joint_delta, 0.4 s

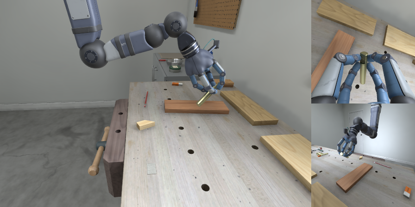R joints 1 -2 119 6 -80 105, 427 -24 140, 60 -3 -80, -32 -93 -20, 20, tips 0 -18 145, 18 4 145, 3 19 145, -16 -3 144. Torso joints 624. Base. Camera 185 -559 366, 6 88 -47, 100 -6 2

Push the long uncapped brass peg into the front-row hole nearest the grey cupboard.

R374403530423705625485t501516491i477483486m487479487r519516488 B500500500
